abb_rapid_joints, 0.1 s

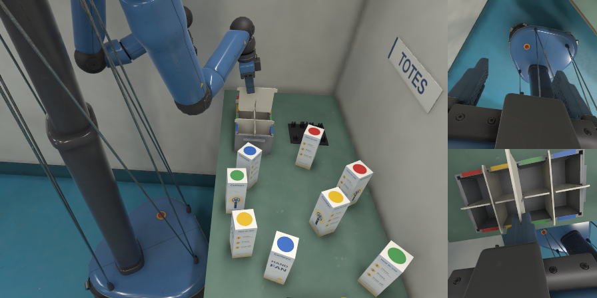R joints -37 16 93 -11 -104 64, 478 31 204, 18 -11 -98, -50 -87 0, 2. L joints 0 -21 132 0 -111 0, 295 215 199, 0 0 -100, 0 -100 0, 94. Torso joints 831. Base. Camera -41 -747 806, 34 63 -70, 89 -45 3
T_ROB_R: MoveAbsJ [-37.2,16.0,92.5,-11.5,-103.6,63.8], vmax, fine, tool0;
T_ROB_R: g_MoveTo 2.0;
T_ROB_L: MoveAbsJ [-0.1,-20.9,132.0,0.1,-111.1,0.0], vmax, fine, tool0;
T_ROB_L: g_MoveTo 94.0;
Set_torso [831.0];
Set_base [0.0,0.0,0.0];

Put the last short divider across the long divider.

T_ROB_R: MoveAbsJ [-37.1,15.3,89.4,-11.3,-99.9,64.5], vmax, fine, tool0;
T_ROB_R: g_MoveTo 0.0;
Set_base [-0.2,0.0,0.0];
